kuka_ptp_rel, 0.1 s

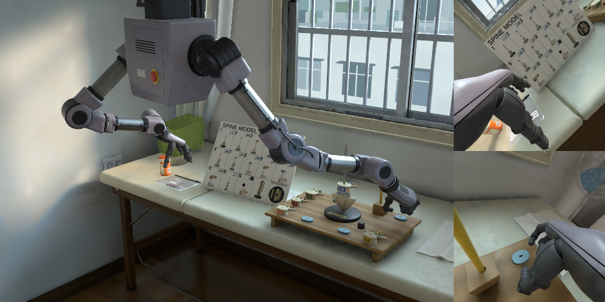R joints 24 22 51 17 -38 36, 591 -504 89, 20 26 -95, 75 -66 -3, 29, tips 16 16 109, 24 76 110, 5 43 74, -11 40 66, -27 38 60. L joints -53 13 133 0 -43 13, 201 304 145, 0 0 -100, -100 0 0, 96, tips 15 12 123, 26 -105 124, 5 -106 125, -16 -106 122, -40 -102 103. Torso joints 470. Base. Camera -921 -1519 866, 57 76 -30, 80 -61 -1

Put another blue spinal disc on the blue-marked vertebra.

R: PTP_REL {A1 0.69, A2 -0.01, A3 -1.26, A4 0.52, A5 0.54, A6 -0.74}
R: GRIP(29.0)
R: SET_thumb({thumb_x 0.0, thumb_y -0.1, thumb_z -1.1})
L: PTP_REL {A1 0.10, A2 -0.11, A3 0.00, A4 0.04, A5 -0.08, A6 -0.13}
